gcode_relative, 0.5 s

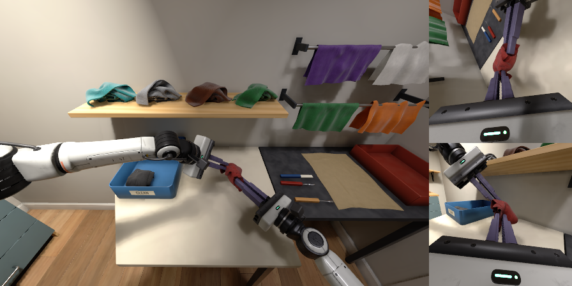R 496 -97 130, 78 63 0, 62 -78 -7, 9. L 544 -38 164, 38 -62 -69, -66 35 -67, 6. Base. Head 0 38. Camera 156 0 576, 79 0 -61, 0 -100 0

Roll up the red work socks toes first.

T1 G91 G1 X0.0 Y0.0 Z0.0 A0.0 B0.0 C0.0 S7.1
T2 G91 G1 X2.9 Y14.4 Z9.4 A0.0 B0.0 C0.0 S4.5
